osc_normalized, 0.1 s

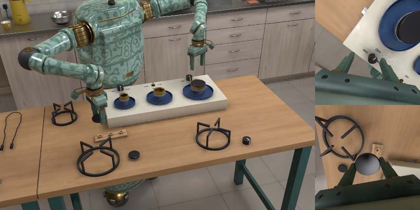R 402 -432 151, 0 0 -100, -97 24 0, 63. L 440 241 151, 0 -1 -100, -11 -99 1, 70. Base. Camera 1394 -1133 947, -57 62 -53, 75 66 -4

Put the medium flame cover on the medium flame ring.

[0.000, 0.147, 0.002, -0.006, -0.002, -0.001, 0.05, 0.000, 0.000, 0.000, 0.000, 0.000, 0.000, -0.26, 0.000, 0.000, 0.000]
